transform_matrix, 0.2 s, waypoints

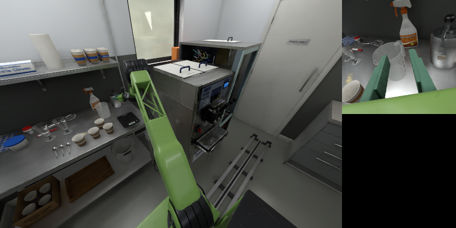R 1156 -88 219, 81 55 -20, 56 -83 0, 38. Base. Camera 7 138 762, 61 -52 -59, -65 -76 0
matrix: 0.172 0.561 0.809 1.156 0.111 -0.828 0.550 -0.088 0.979 -0.005 -0.205 0.219; gripper: 0.038
base: 0.000 0.000 0.000

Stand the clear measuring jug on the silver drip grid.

matrix: 0.164 0.560 0.812 1.184 0.109 -0.828 0.549 -0.070 0.980 -0.001 -0.197 0.202
